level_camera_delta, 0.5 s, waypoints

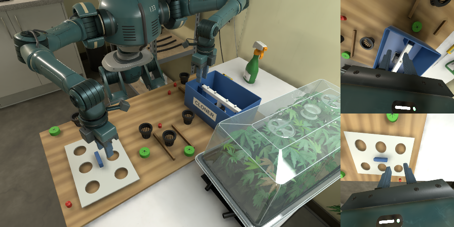R -192 518 392, 0 100 0, 75 0 -66, 34. L 141 510 771, 1 100 0, 67 -1 74, 32. Base. Camera 681, 1 68 73, 100 -1 0

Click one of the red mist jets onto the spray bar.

R500500500 L402531563501478500500
